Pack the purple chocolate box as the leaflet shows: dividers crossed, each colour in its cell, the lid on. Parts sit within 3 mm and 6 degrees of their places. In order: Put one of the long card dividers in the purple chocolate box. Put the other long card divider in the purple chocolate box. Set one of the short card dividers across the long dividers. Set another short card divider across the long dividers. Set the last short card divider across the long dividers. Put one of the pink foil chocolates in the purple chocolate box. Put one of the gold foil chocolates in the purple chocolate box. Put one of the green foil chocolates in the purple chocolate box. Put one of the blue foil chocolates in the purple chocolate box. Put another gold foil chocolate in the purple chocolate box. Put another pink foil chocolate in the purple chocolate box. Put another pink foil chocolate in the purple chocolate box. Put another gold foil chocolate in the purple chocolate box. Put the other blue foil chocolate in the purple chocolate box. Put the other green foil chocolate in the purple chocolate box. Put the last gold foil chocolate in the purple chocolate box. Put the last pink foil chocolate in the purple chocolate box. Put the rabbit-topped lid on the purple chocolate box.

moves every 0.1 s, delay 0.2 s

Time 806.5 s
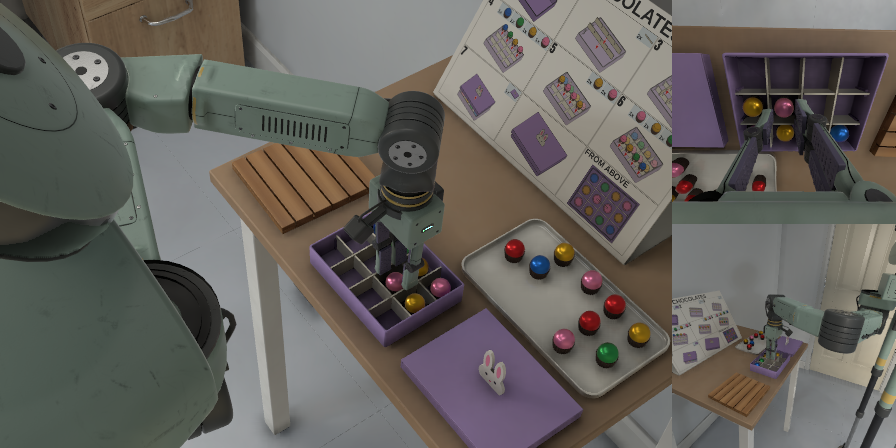C550 R519752445500600500443500582027e430685452

R540488483
R549495479
R552499479
R551500479
R551500479
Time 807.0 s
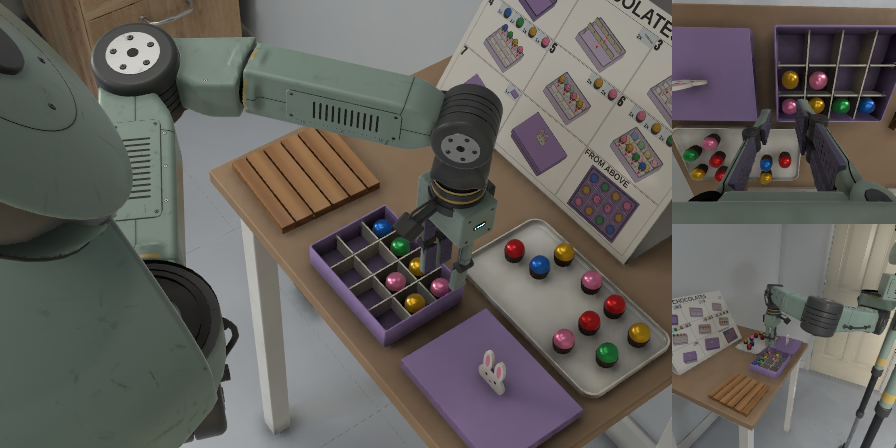C550 R533745439500600500443500582030e448681456

R552501478
R549504480
R542507483
R530510488
R516511494
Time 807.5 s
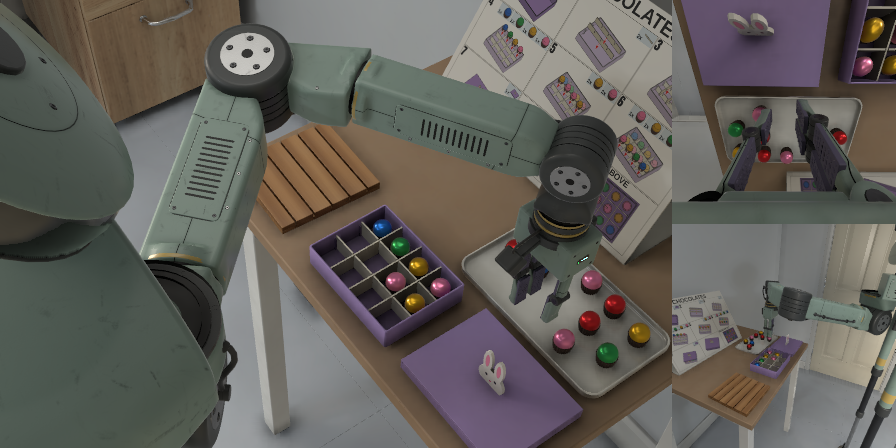C550 R563745426499600500443499582030e478681454

R505509498
R501506500
R500504500
R500503500
hold
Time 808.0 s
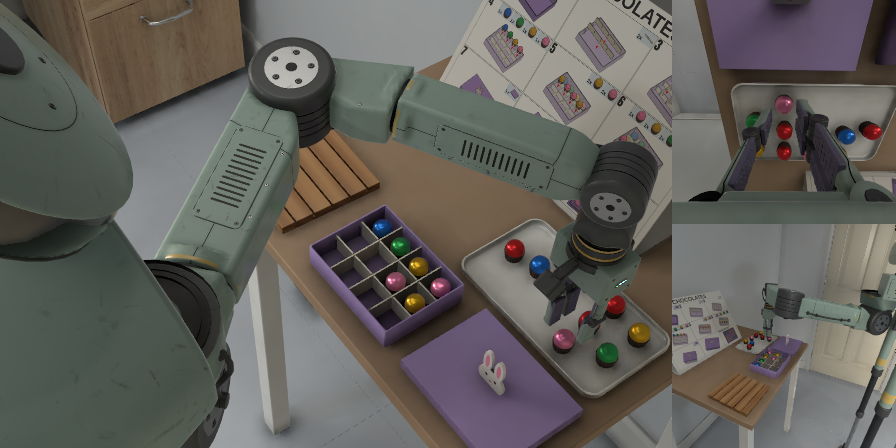C550 R572750422500600500443499582030e487684452

hold
hold
R500505500
R500510500
R500511499
R500509499
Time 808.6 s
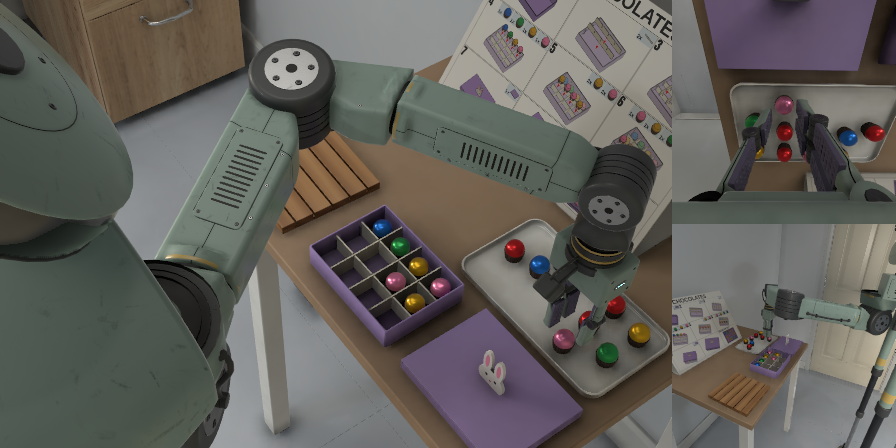C550 R572751422500600500443500582030e487684452

hold
R500502500
R500501500500500500494
hold
hold
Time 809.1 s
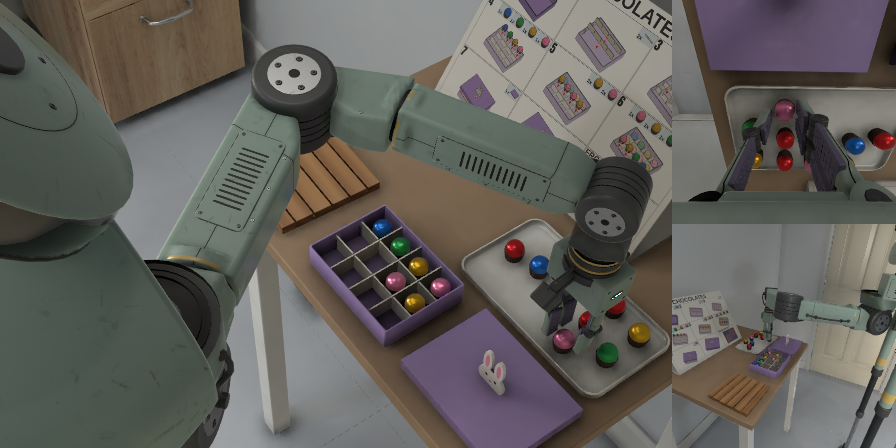C550 R572755422500600500443500582030e487686452

hold
R500500500500500500497
hold
R500500500500500500496
R500500500500500500508
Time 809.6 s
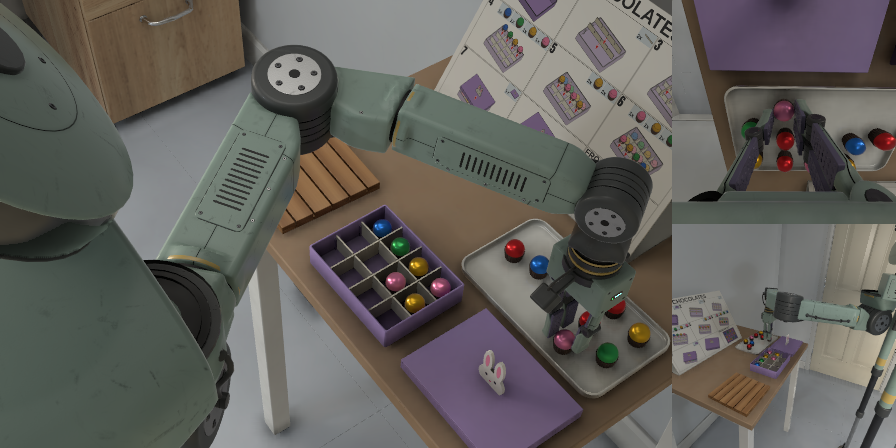C550 R572755422500600500443500582025e487686452

hold
hold
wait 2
R499491501
R497481502
R487471507
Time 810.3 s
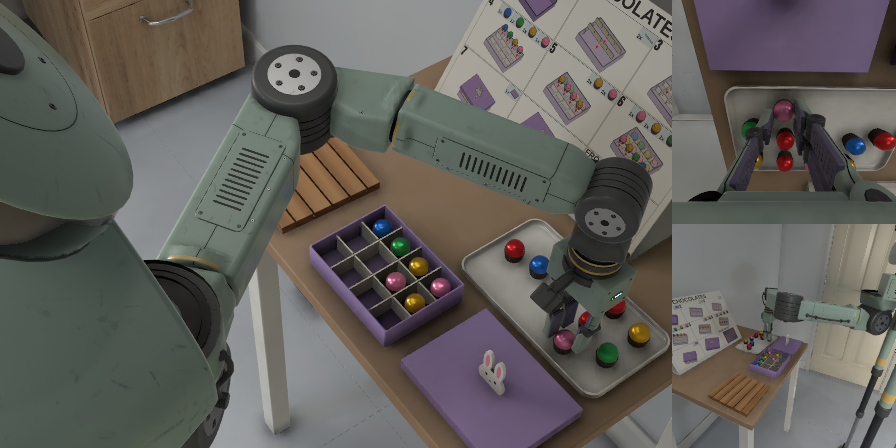C550 R572755422500600500443500582025e487686452

R475468513
R459477521
R449491527
R442498530
R442500530
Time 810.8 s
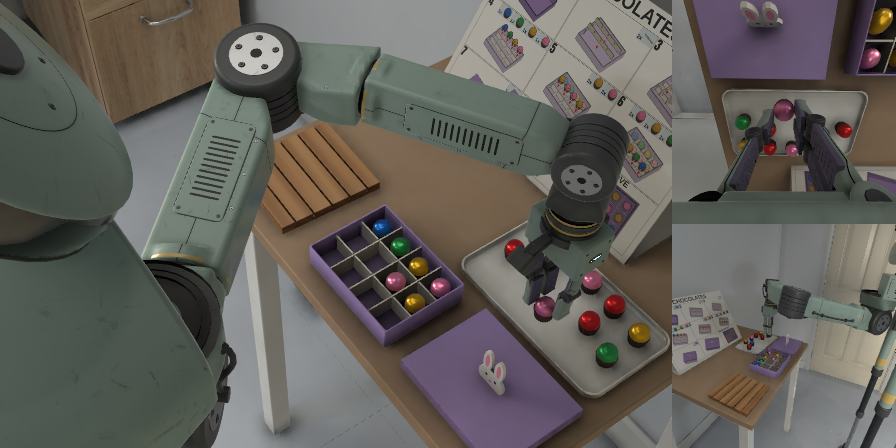C550 R564743426501600501443500582025e475680454

R443500529
R442501530
R443501530
R448502528
R461505520
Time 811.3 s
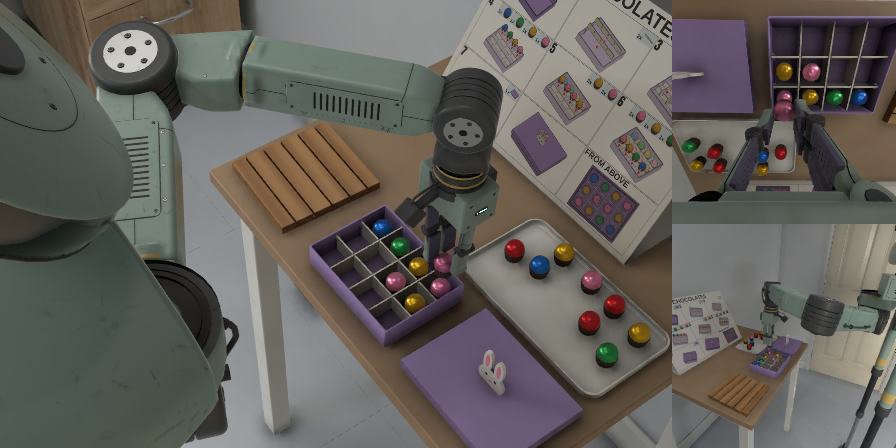C550 R531742444500600500443500582025e441680455

R477508512
R491508505
R497506502
R500504500
R500503500
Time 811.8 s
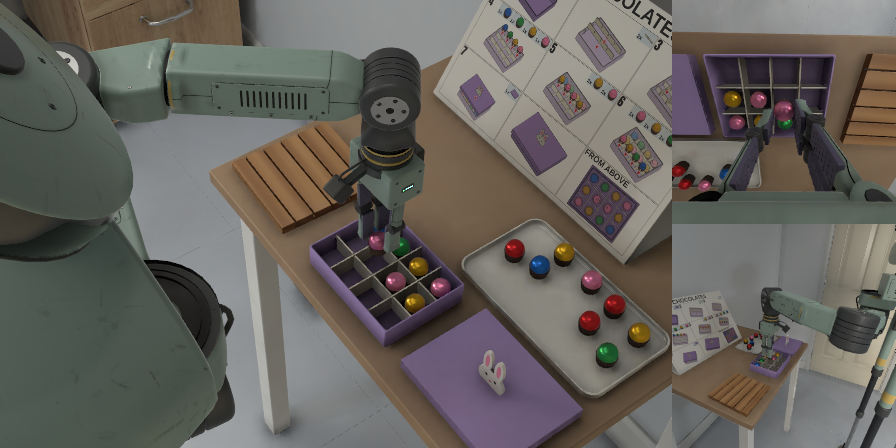C550 R513745454500600500443500582025e423683450

hold
hold
hold
R500505500
R499511500
R499514499
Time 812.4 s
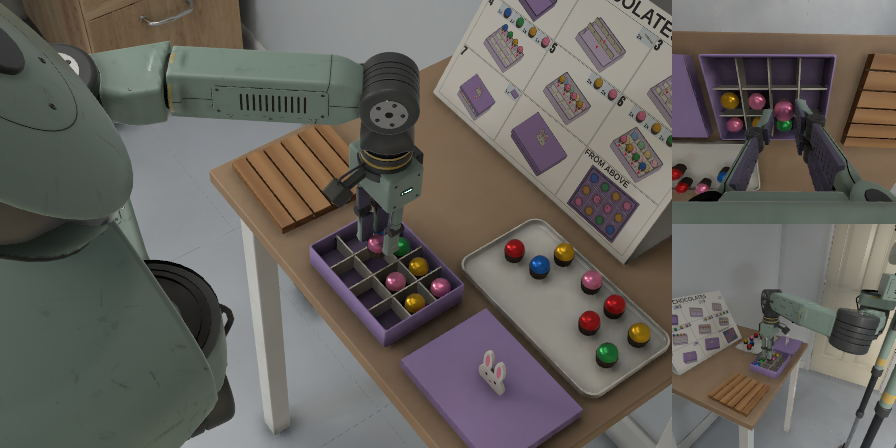C550 R513746454500600500443500582025e423684450

R499513500
R500510500
R500506500
hold
R500501500500500500510
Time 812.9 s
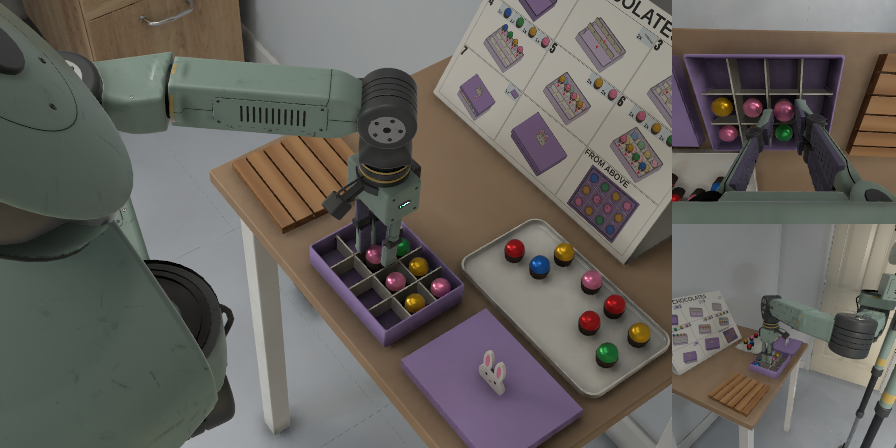C550 R513752454500600500443500582025e423686450

hold
hold
hold
hold
R500500500500500500492
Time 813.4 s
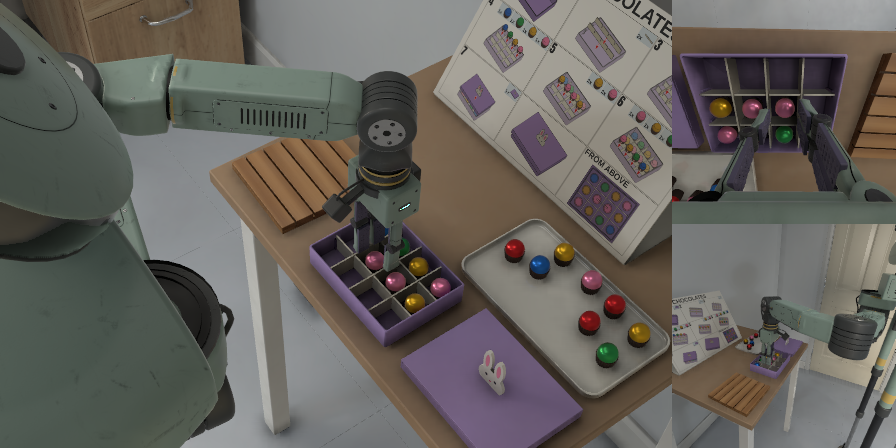C550 R513753454500600500443500582035e423687450

hold
hold
hold
hold
R502492500500500500503
R507484501
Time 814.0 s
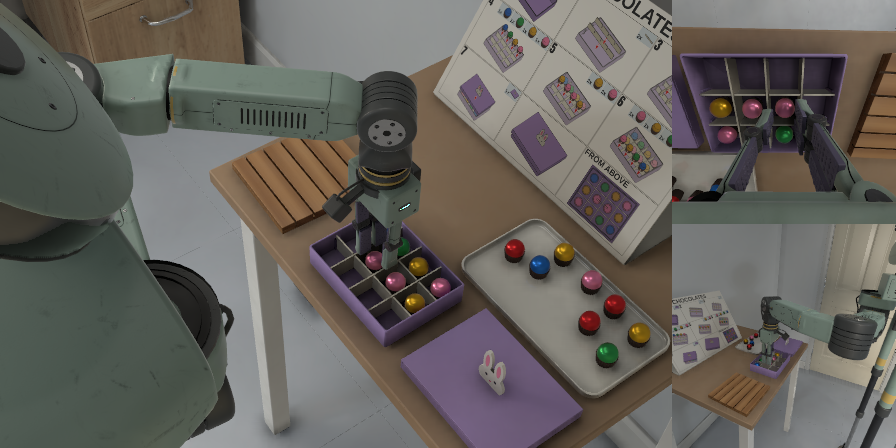C550 R513753454500600500443500582027e423687450

R521480502
R537482503
R551489504
R559496504
R560500504
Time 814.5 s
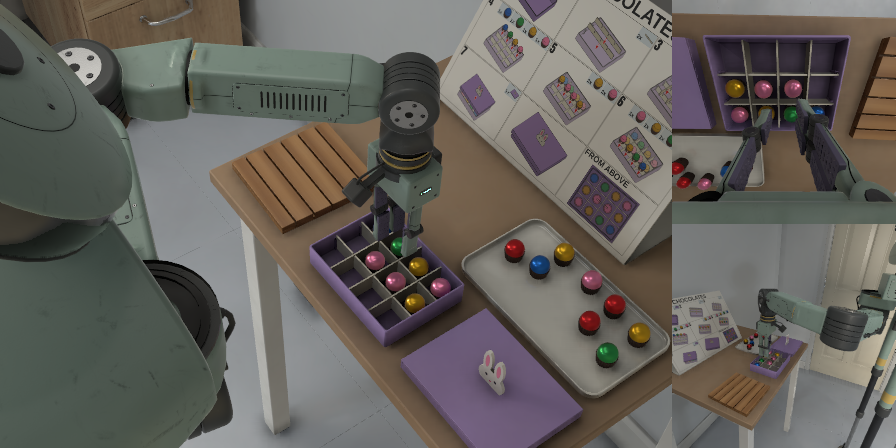C550 R521746454500600500443500582030e431683453

R560500505
R562500505
R561502505
R559504504
R553507504
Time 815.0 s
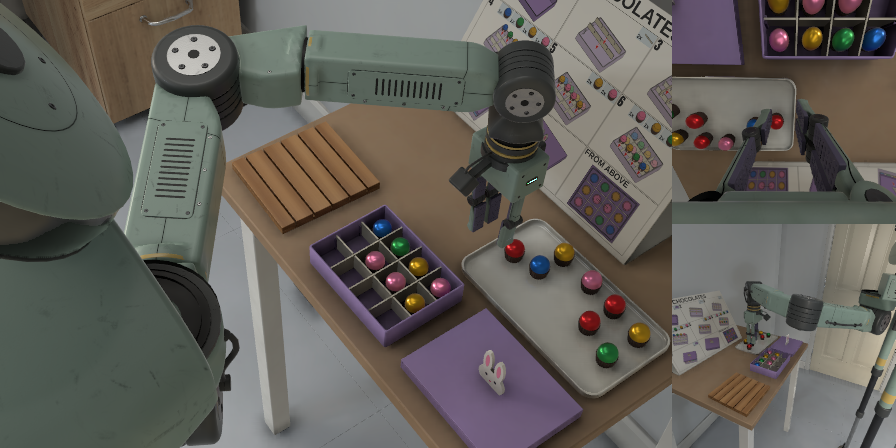C550 R553744456499600500443500582030e464683456

R536511503
R520513502
R508511502
R502507501
R500504500
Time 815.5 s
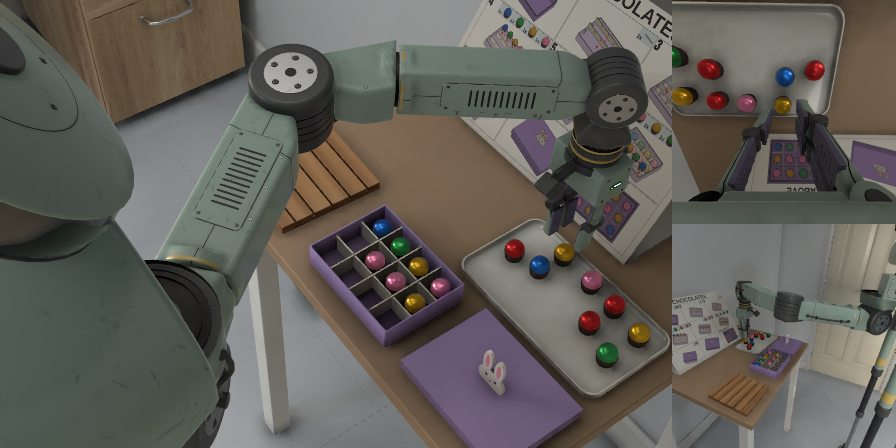C550 R577748457499600500443500582030e487687452

hold
R500501500
hold
hold
R500506500
R500511500
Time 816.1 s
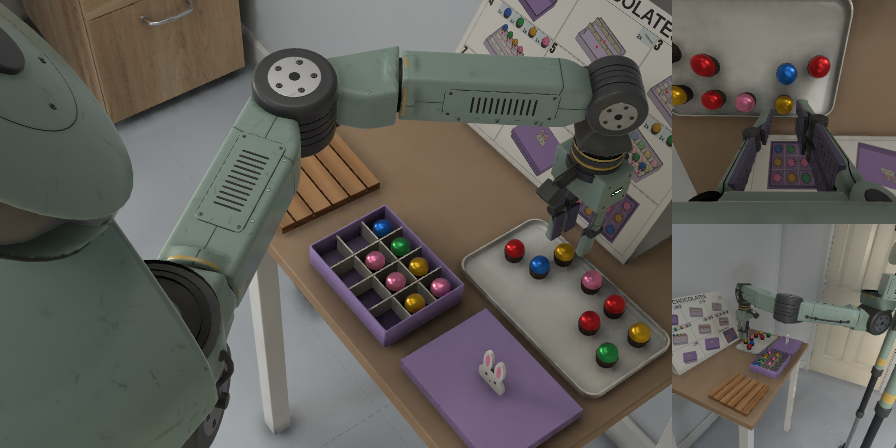C550 R577751457500600500443500582030e487688452

R500511500
R500508499
R500505500
R500503500
hold
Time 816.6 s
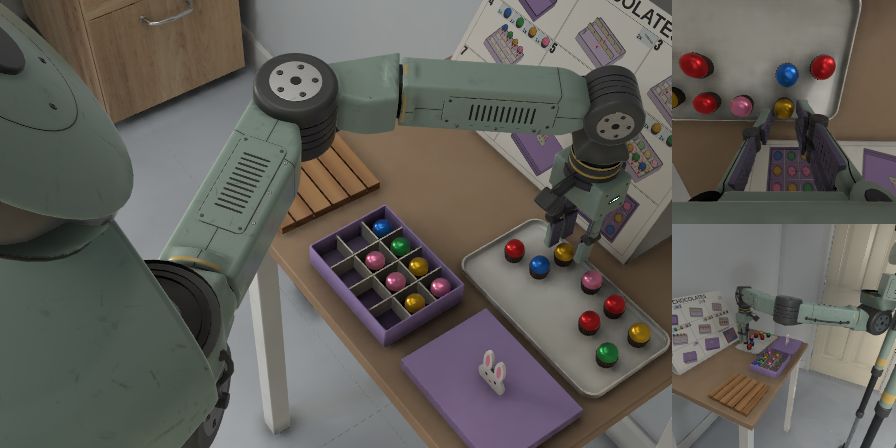C550 R577755457500600500443500582030e487690452

R500500500500500500494
hold
hold
hold
R500500500500500500497
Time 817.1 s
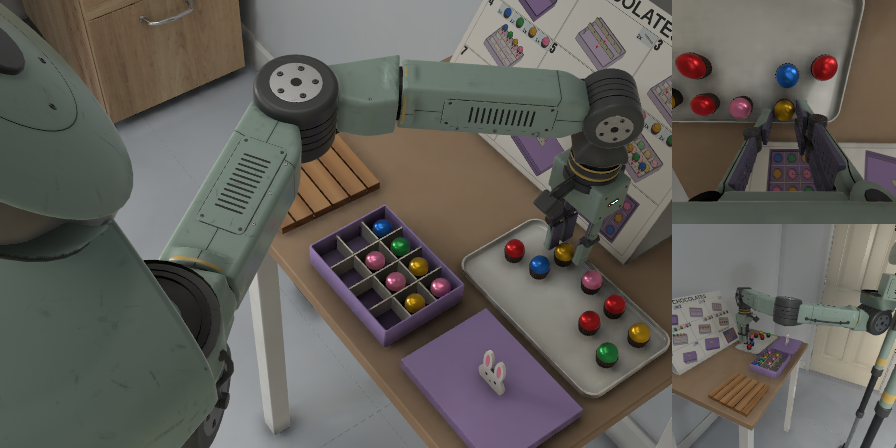C550 R577755457500600500443500582026e487690453

hold
R500500500500500500496
R500500500500500500508
hold
hold
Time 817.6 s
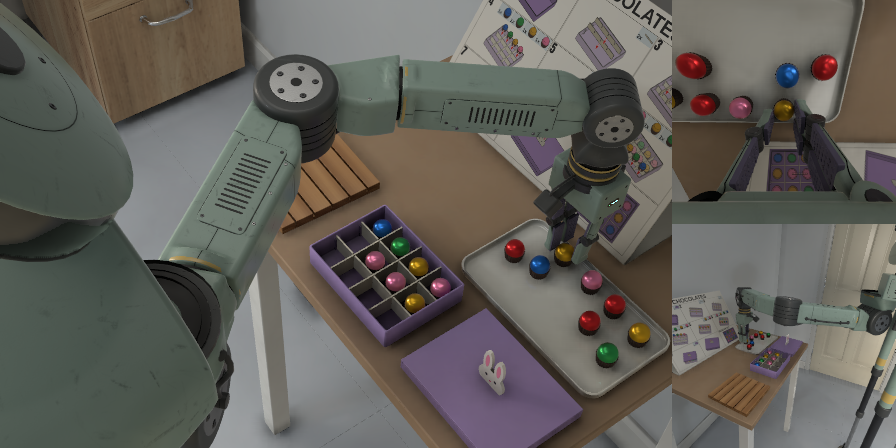C550 R577755457500600500443500582025e487690452

hold
R500492500
R498483500
R490473500501500500500
R479469501501500501500
R464475502502500502500
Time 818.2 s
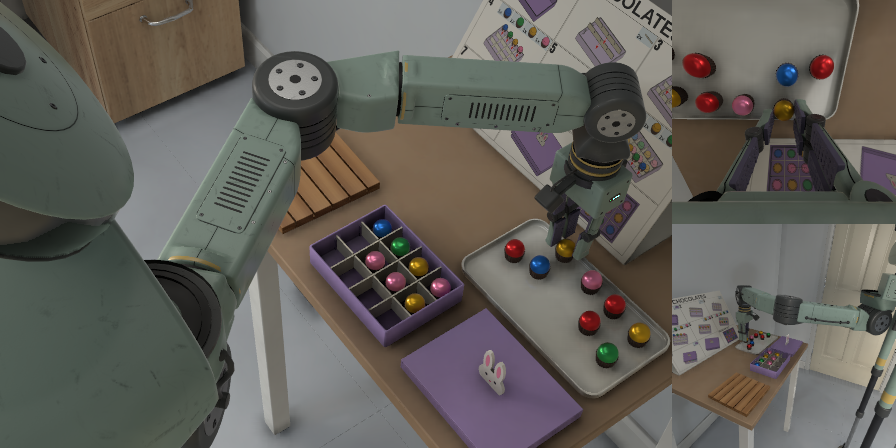C550 R577752457500600500443500582025e487688452

R451487502502500502500
R443495503502500503500
R440498503502500503500
R441500502502500503500
R441501502502500503500
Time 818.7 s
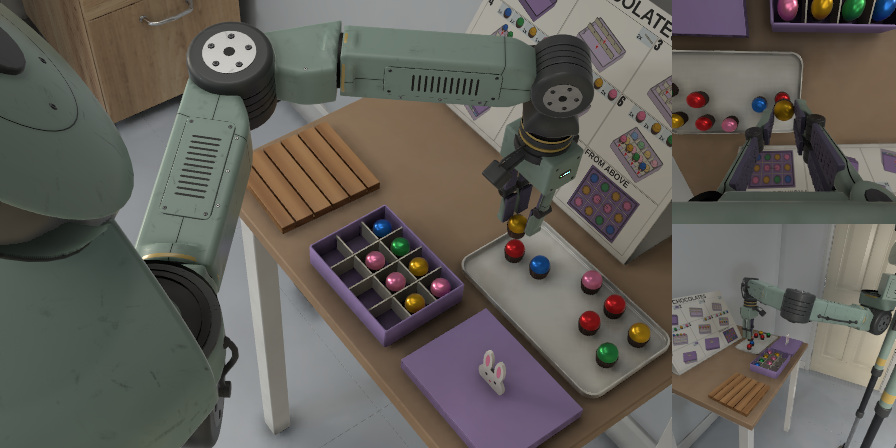C550 R556742458498600505443495582025e467680456

R440501503502499503500
R440500503502499502500
R444501502502500502500e449500487
R448504502502500503500
R463506502
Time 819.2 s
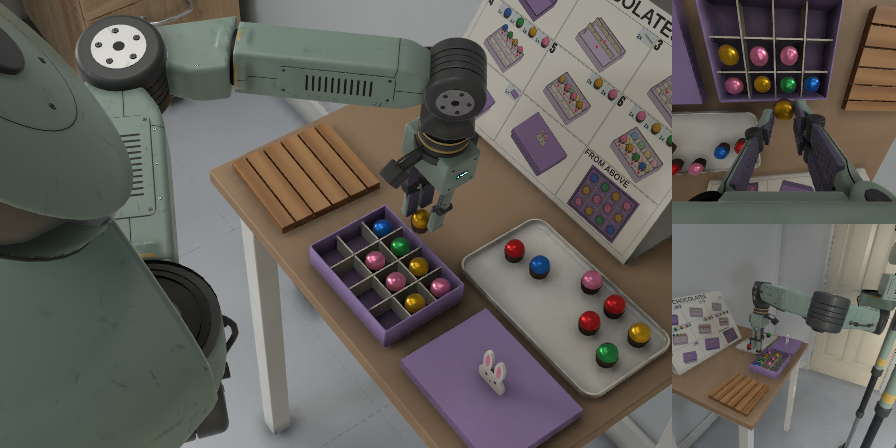C550 R525742460494599510443489581025e438677453

R478507501
R490507500
R497506500
R500504501
R501503501
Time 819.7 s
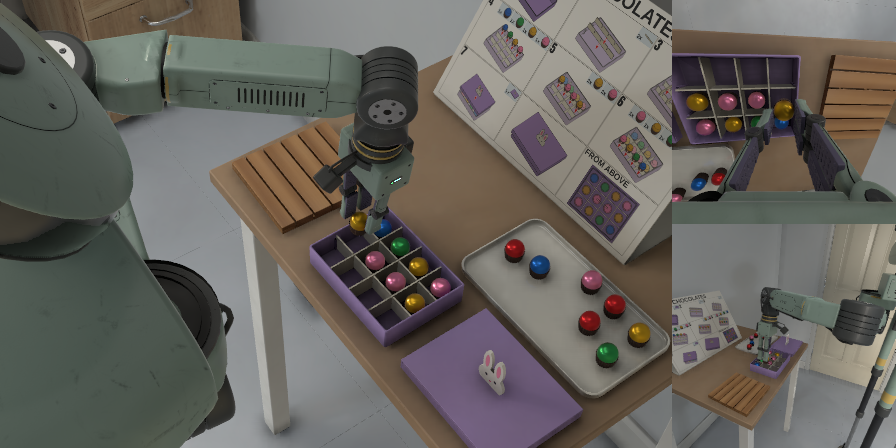C550 R508744461492599512443486581025e422678448

hold
hold
hold
R499505500
R499510501
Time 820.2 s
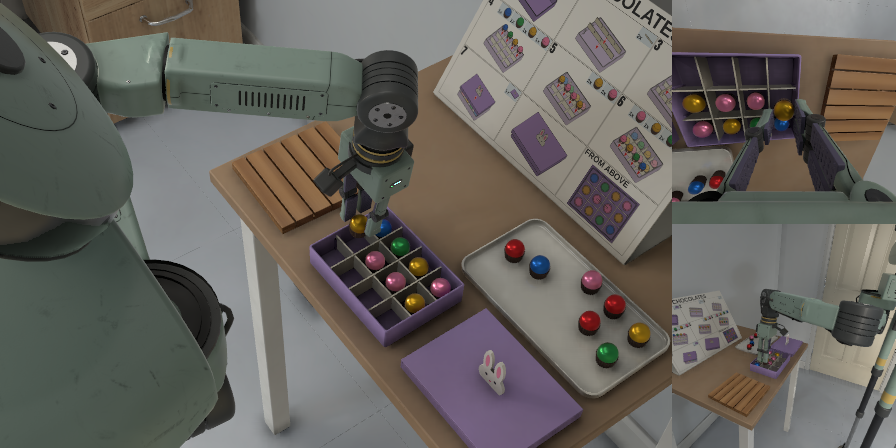C550 R508746461492599512443486581025e423679449

R499513501
R500513500
R500510499
R500506500
hold
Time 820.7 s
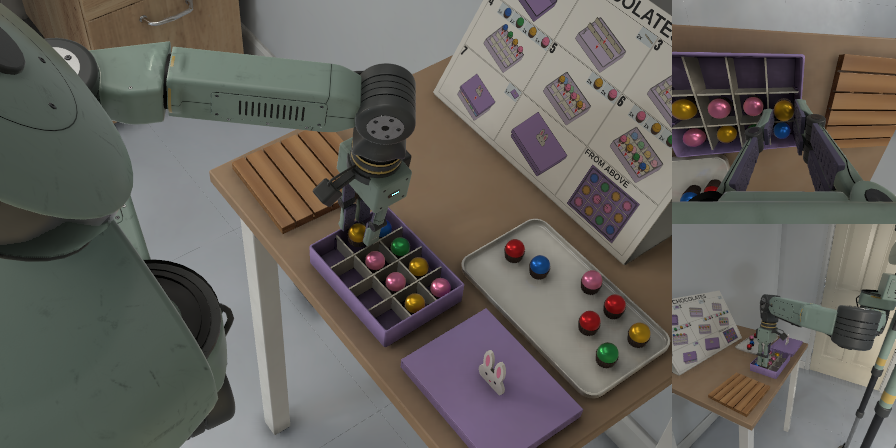C550 R507751462492599511443486581025e423681449

R500501500500500500510
hold
hold
hold
hold
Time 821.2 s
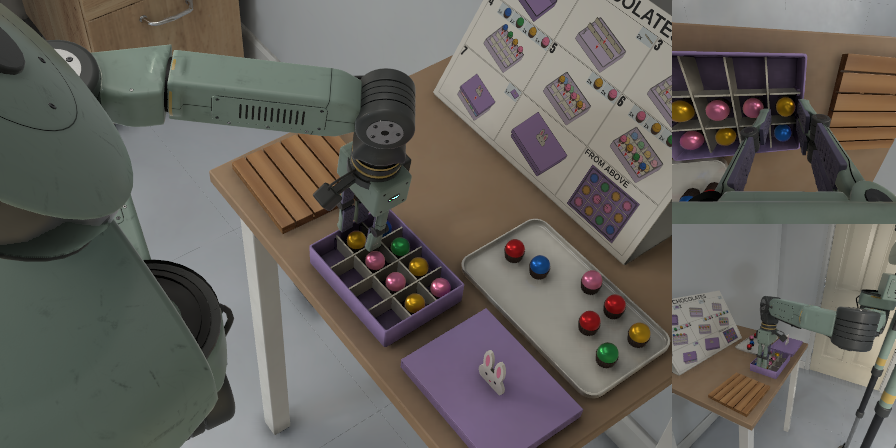C550 R508752462492599512443486581035e423682449

R500500500500500500492
hold
hold
hold
hold
R503492500500498500503
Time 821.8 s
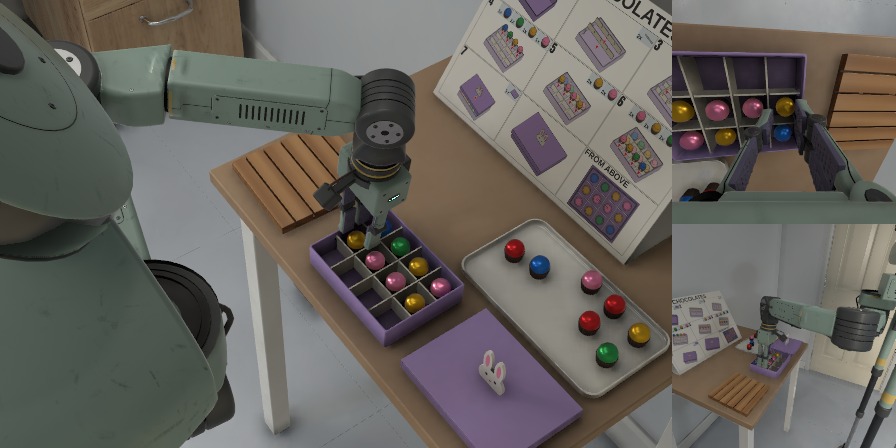C550 R508752462492599512443486581027e423682449

R508484499500494500500
R520481497499483499500
R532484495498472498500
R539491494498466498500
R542496494499464497500
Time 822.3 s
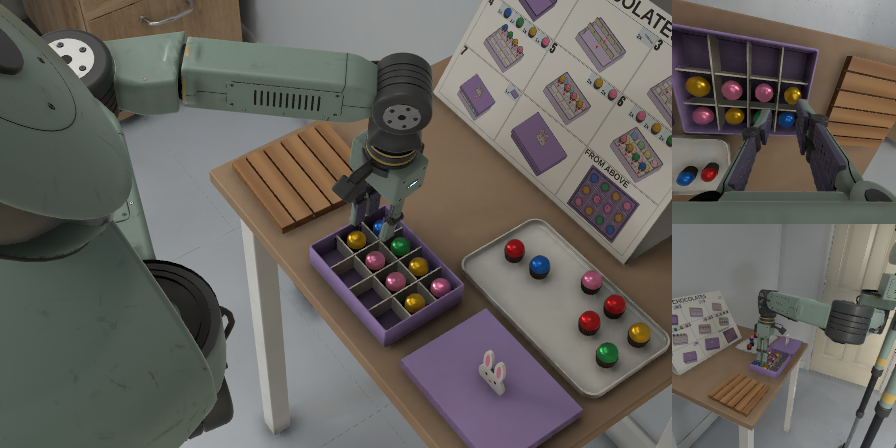C550 R512747461491599510433487573030e427679451

R543500494499464497500
R542500494499465497500
R543500493500464497500
R543500493500464497500
R542501494501465496500
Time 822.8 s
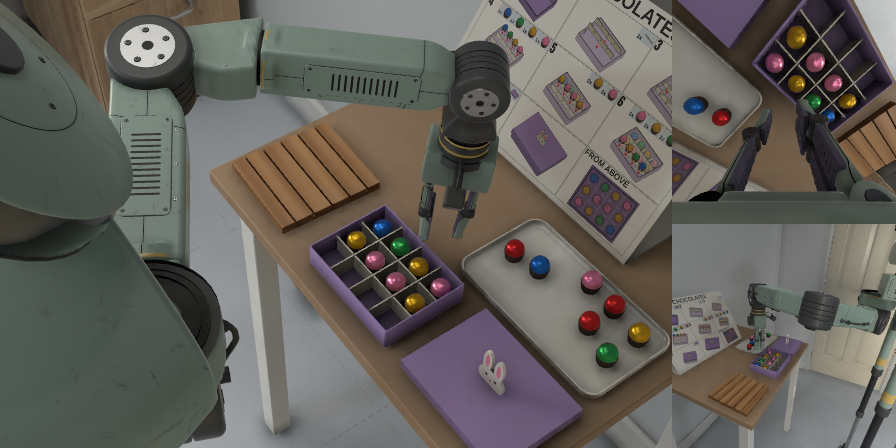C550 R533745457492600501402492519030e448678455

R542501494501465496500
R542503494502464497500
R540505494502466497500
R530509496502475497500
R518512498501485498500
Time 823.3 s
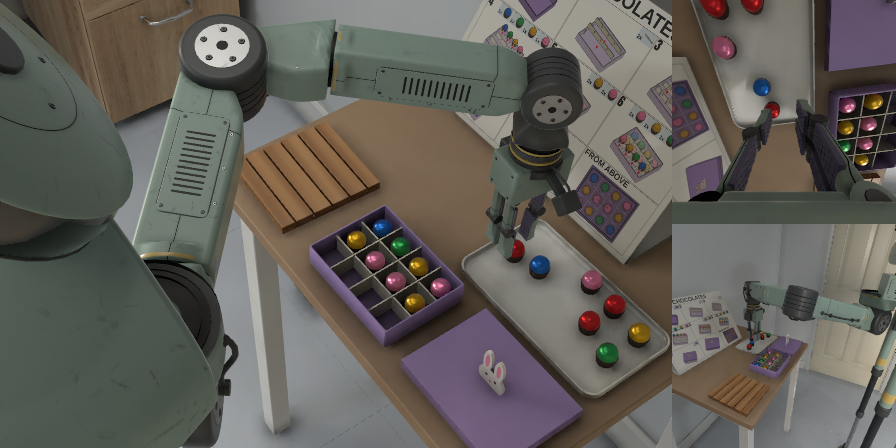C550 R559746453498600499414497448030e468678455

R509511499500493499500
R502507500
R500504500
R499502500
hold
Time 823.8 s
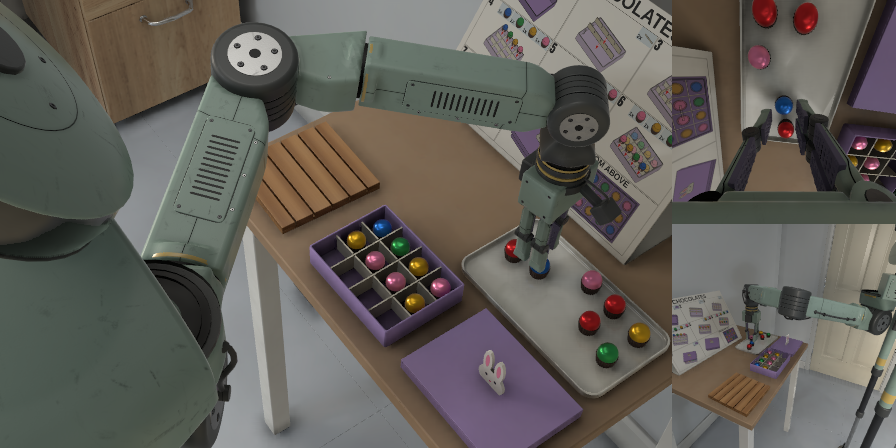C550 R566750452500600500426499432030e476680454

hold
hold
R499506500
R499511500
R499511501
R500508500
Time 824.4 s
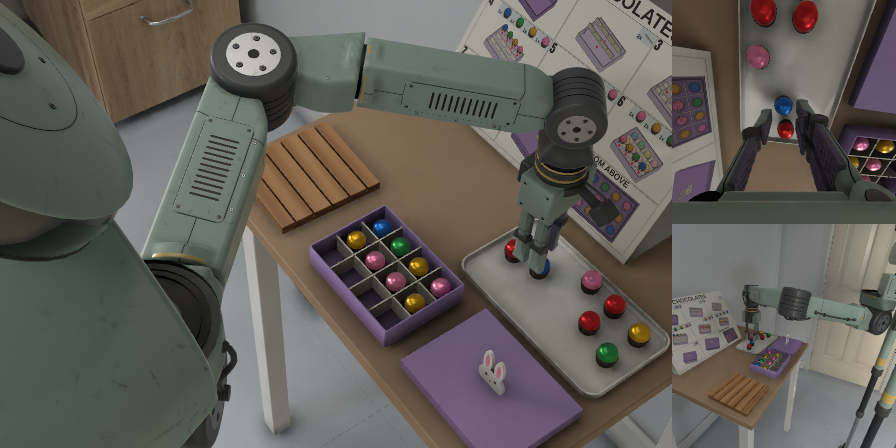C550 R565751452500600500426500433030e476681454

R500505500
R500503500
hold
hold
R500499500500499500494
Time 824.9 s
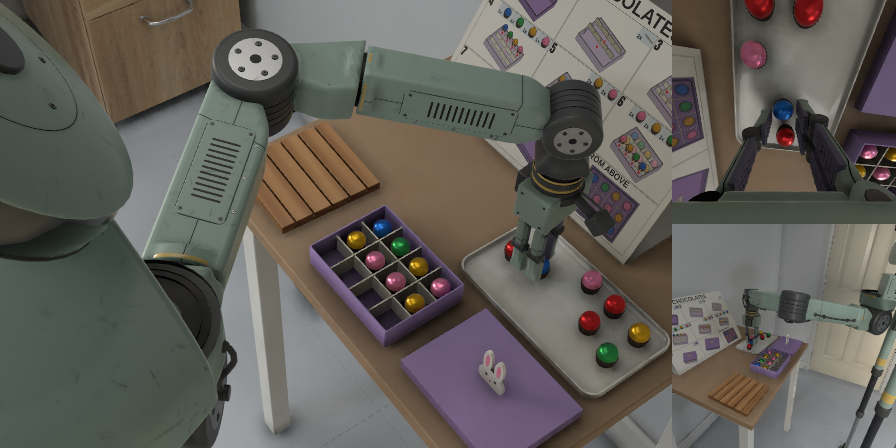C550 R565755452500600500426500433030e476683455

hold
R500500500
R500500500500500500497
hold
hold
